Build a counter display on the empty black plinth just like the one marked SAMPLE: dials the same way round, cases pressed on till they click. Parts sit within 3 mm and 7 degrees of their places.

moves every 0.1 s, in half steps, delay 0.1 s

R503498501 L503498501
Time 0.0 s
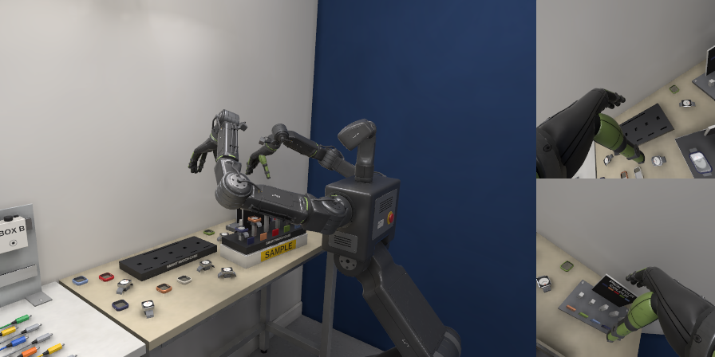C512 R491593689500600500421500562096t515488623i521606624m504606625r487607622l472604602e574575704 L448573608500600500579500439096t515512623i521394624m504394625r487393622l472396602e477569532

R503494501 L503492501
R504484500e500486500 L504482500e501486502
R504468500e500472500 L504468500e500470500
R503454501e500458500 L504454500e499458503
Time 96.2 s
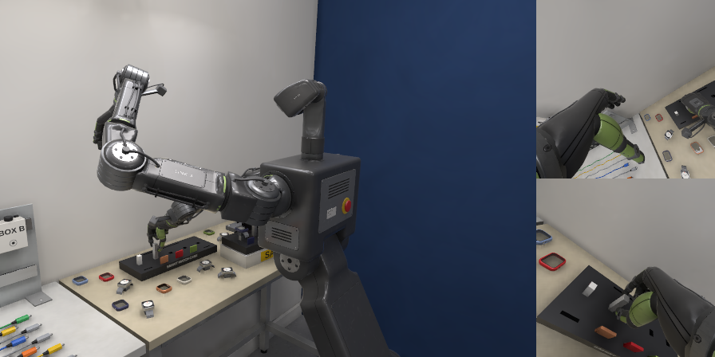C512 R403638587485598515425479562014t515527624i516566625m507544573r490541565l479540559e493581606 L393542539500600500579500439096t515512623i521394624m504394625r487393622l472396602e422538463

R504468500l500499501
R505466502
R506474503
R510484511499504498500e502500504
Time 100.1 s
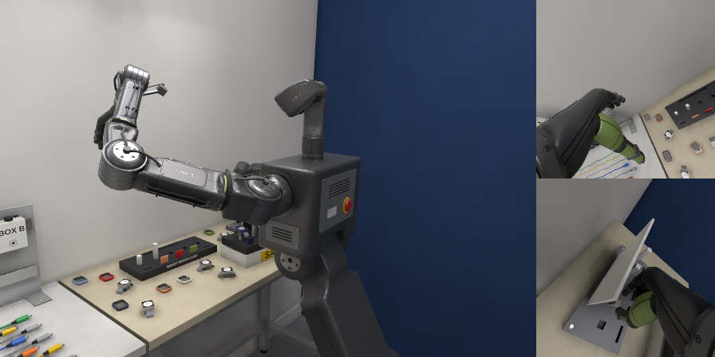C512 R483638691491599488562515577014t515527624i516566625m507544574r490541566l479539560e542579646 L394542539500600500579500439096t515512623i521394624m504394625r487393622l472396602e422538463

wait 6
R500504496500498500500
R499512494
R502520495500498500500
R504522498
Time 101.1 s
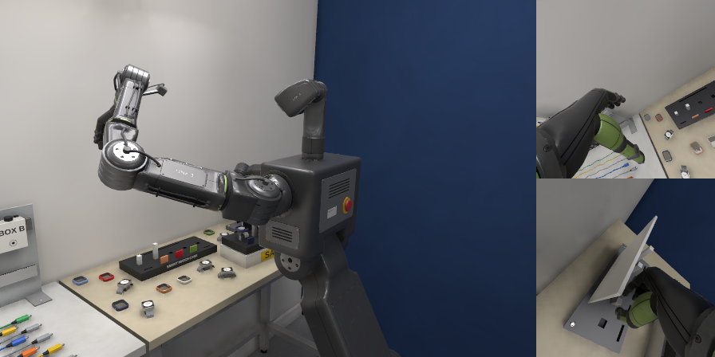C512 R482641690491599488561515578014t515527624i516566625m507544574r490541566l479539560e542580646 L394542539500600500579500439096t515512623i521394624m504394625r487393622l472396602e422538463

R502520499
R502514499
R502512499
R502510499
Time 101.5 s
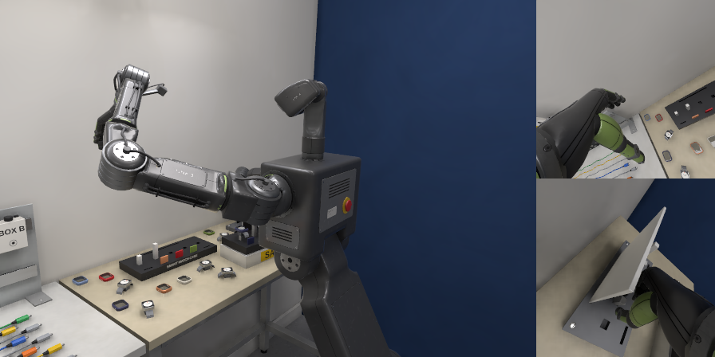C512 R483645690491599488561515578014t515527624i516566625m507544574r490541566l479539560e542581645 L394542539500600500579500439096t515512623i521394624m504394625r487393622l472396602e422538463

hold
hold
hold
Rt500504500i500496500
hold
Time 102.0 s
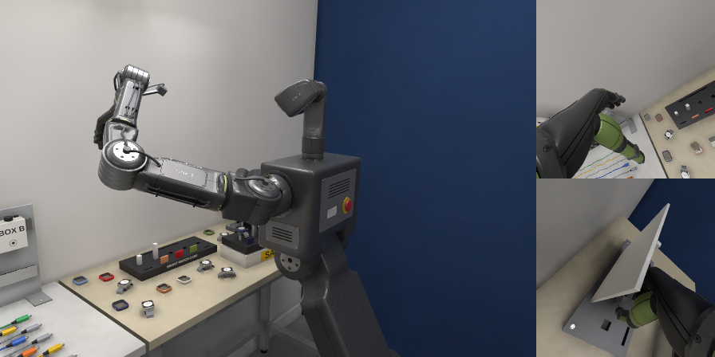C512 R483646690491599488561515578012t515527624i516565625m507544574r490541566l479539560e542582645 L394542539500600500579500439096t515512623i521394624m504394625r487393622l472396602e422538463

R502498499i500496500
Rt500503500i500496500
Rt500503500i500496500
Ri500496500
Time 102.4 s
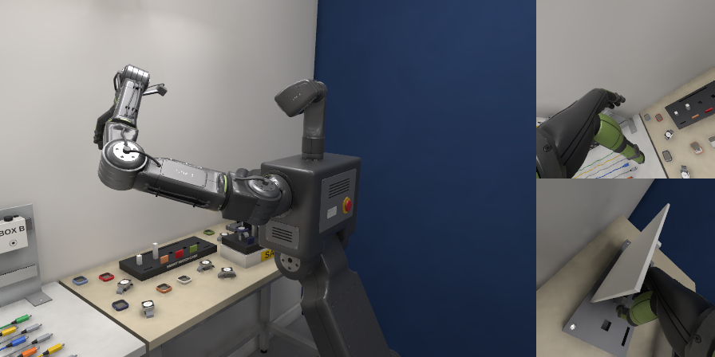C512 R483646690491599488561515578006t515532624i516560625m507544574r490541566l479539560e542582645 L394542539500600500579500439096t515512623i521394624m504394625r487393622l472396602e422538463

Rt499503500
Rt500502499i501496499
Rt501508498i502491497m500500497r500500498l500501498
Rt502514495i503486494r500500497l501500497
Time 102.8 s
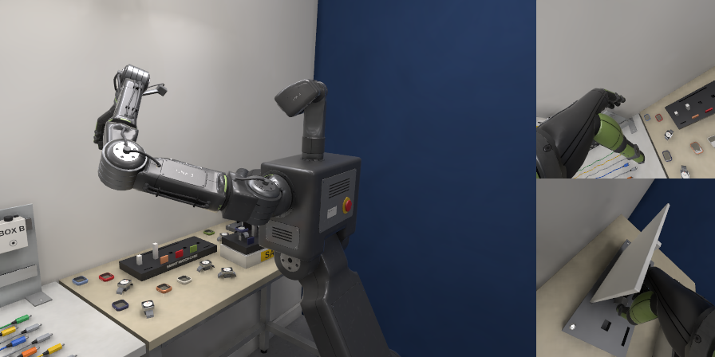C512 R483646690491599488561515578004t515533624i516559625m507544574r490541565l479539559e542582645 L394542539500600500579500439096t515512623i521394624m504394625r487393622l472396602e422538463

Ri502486495m500500497l501501497
Rt502514496i502486495m500500497r500500497l501501497
Rt501513496m500500497r500500497
Rm500500497l500500498
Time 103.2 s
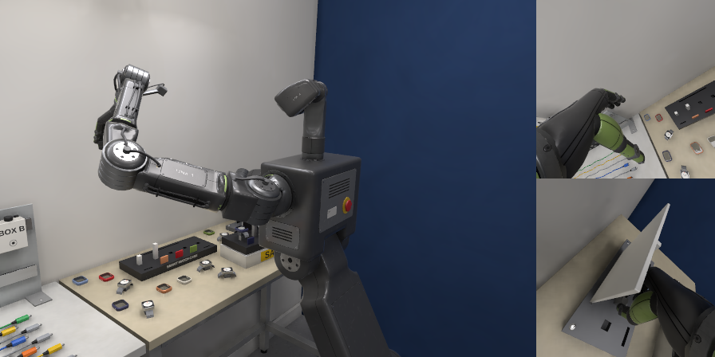C512 R483646690491599488561515578002t516534624i517558625m507544569r490541561l479540556e542582645 L394542539500600500579500439096t515512623i521394624m504394625r487393622l472396602e422538463

Rm500500497r500500497l500500498
R501492497
R501482497m500500497r500501497l500501498
R501470497
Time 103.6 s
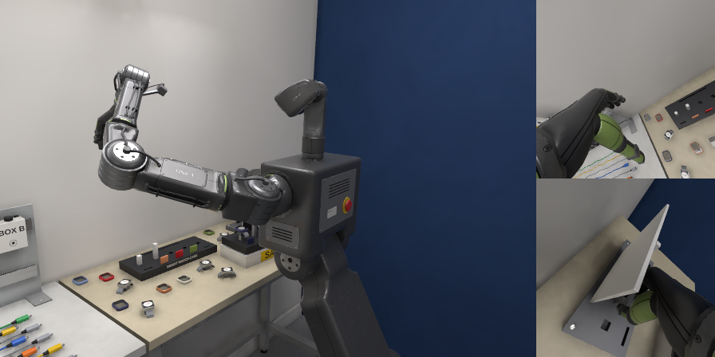C512 R483644690491599488561515578002t515534624i517558625m507544566r490541558l479540553e542581645 L394542539500600500579500439096t515512623i521394624m504394625r487393622l472396602e422538463

R500462496t502513496m500500497l500501498
R498462492m500501498r499501498
R496468488502500499500
R487472475
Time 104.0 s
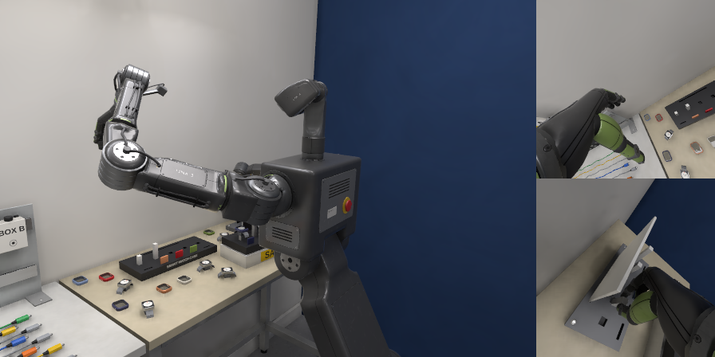C512 R481637688491599489561514578003t516534624i517558625m507545563r490542556l478541551e542578646 L394542539500600500579500439096t515512623i521394624m504394625r487393622l472396602e422538463

R473472457500502500500
R457474439500504500500
R448482426
R442490415501504497500
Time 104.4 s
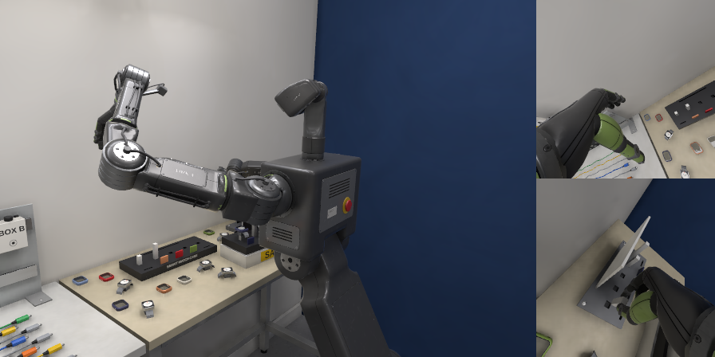C512 R472632675491599489563514577003t516534624i517558625m507545563r490542556l478541551e537577645 L394542539500600500579500439096t515512623i521394624m504394625r487393622l472396602e422538463

R440494411
R440496410500504500500e436498472
R440498410500504500500e432484470
R440498411502504499500e431468466
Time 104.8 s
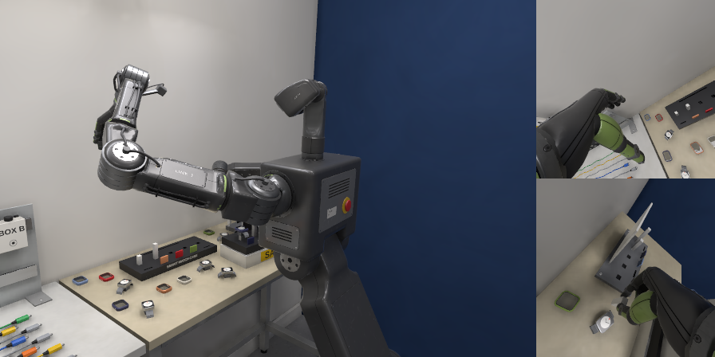C512 R460632658491599490565513575003t516534624i517558625m507545563r490542556l478541551e524576639 L394542539500600500579500439096t515512623i521394624m504394625r487393622l472396602e422538463

R440498411502506499500e424464458
R440498411e425466451
R439498412499504498500e426484439
R443498417499504498500e430498435
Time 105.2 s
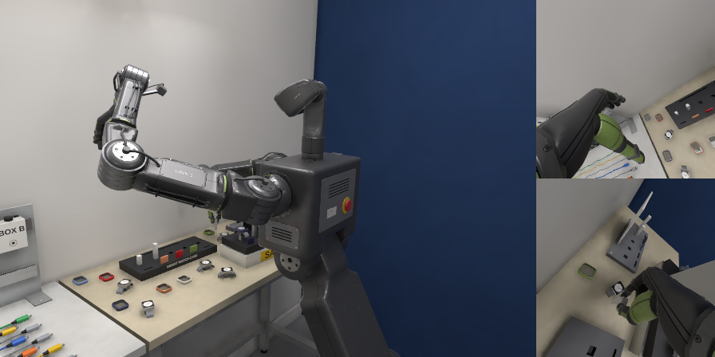C512 R446632639492599492568512573003t516534624i517558625m507545563r490542556l478541551e508570629 L393542539500600500579500439096t515512623i521394624m504394625r487393622l472396602e422538463

R449502423500504500500
R459504438
R472508456
R484510474500500500500
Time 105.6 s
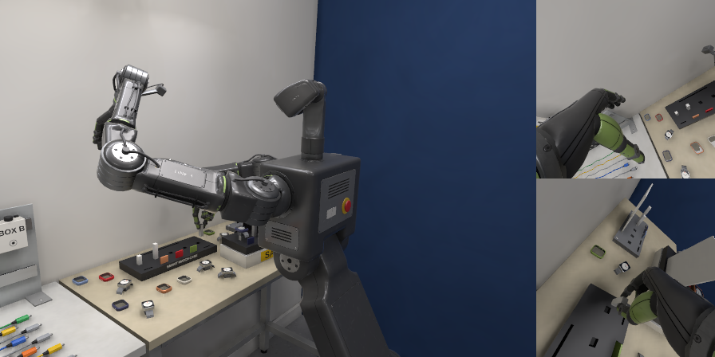C512 R436633626492599492569511572003t516534624i517558625m507545563r490542556l478541551e498571617 L393542539500600500579500439096t515512623i521394624m504394625r487393622l472396602e422538463

R494510489t503513496r500501500
R501512497
R504514500
R504510500
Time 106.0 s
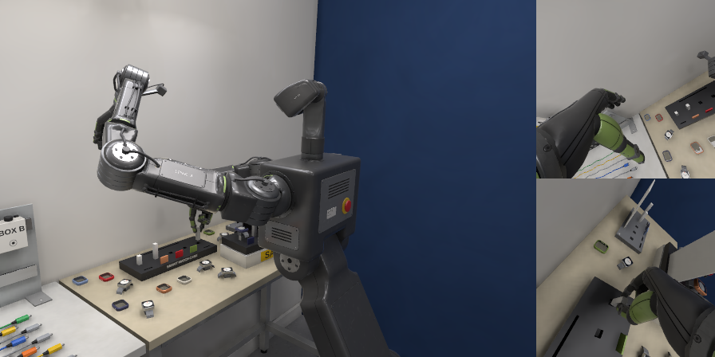C512 R435637624492599492569511572003t516534624i517558625m507545563r490543556l478541551e496573615 L394542539500600500579500439096t515512623i521394624m504394625r487393622l472396602e422538463

hold
hold
hold
R504498500
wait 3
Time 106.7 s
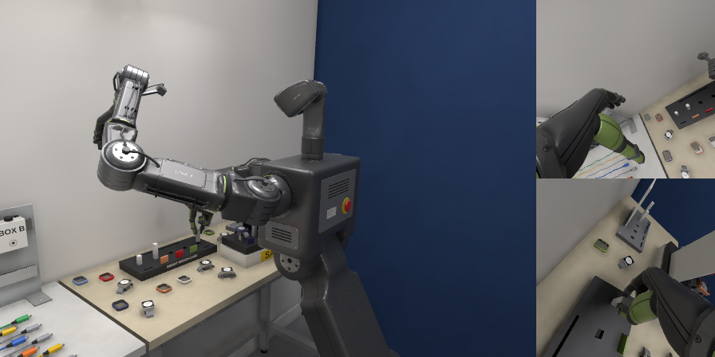C512 R435637624492599492569511572003t516534624i517558625m507545563r490543556l478541551e496573615 L393542539500600500579500439096t515512623i521394624m504394625r487393622l472396602e422538463

hold
hold
hold
R505498502
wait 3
R503502501500496500500
R502506504499492498500
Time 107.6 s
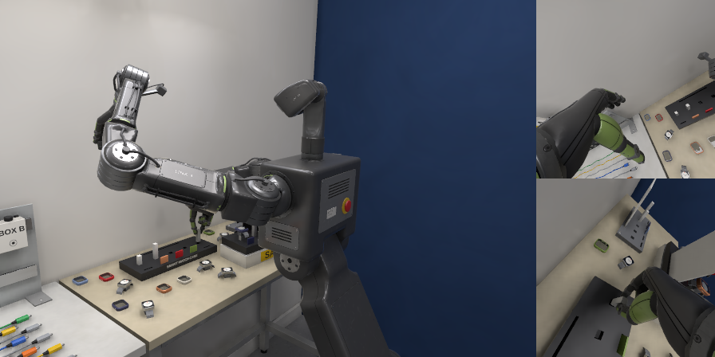C512 R435637624492599492569511572003t516534624i517558625m507545563r490543556l478541551e497573615 L393542539500600500579500439096t515512623i521394624m504394625r487393622l472396602e422538463

R504506503
R503504501500496500500
R504504500
R504504500
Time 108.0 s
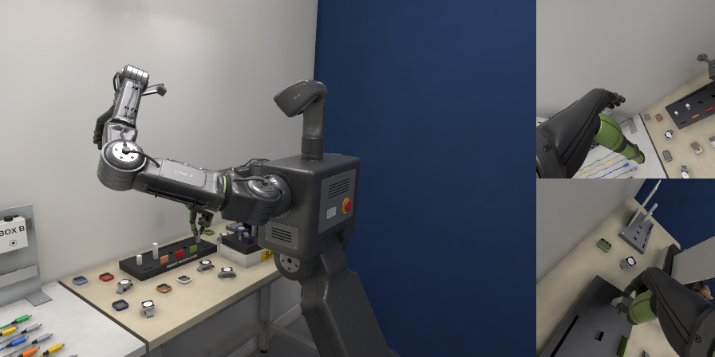C512 R435639625493599491566511575003t516534624i517558625m507545563r490543556l478541551e497574615 L393542539500600500579500439096t515512623i521394624m504394625r487393622l472396602e422538463

R504504500
R503504501
R503502501
hold
